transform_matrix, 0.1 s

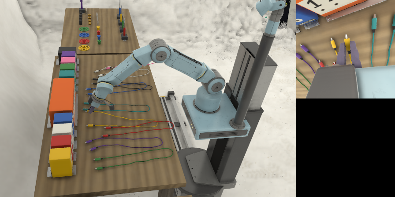R 750 35 69, 43 -3 -90, -8 -100 0, 11. Base. Camera 719 1279 1138, -18 -77 -62, -98 17 7
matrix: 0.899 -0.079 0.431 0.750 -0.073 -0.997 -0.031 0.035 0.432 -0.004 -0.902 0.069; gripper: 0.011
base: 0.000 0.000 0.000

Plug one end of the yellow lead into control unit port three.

matrix: 0.901 -0.036 0.432 0.774 -0.034 -0.999 -0.012 0.017 0.432 -0.004 -0.902 0.101; gripper: 0.000
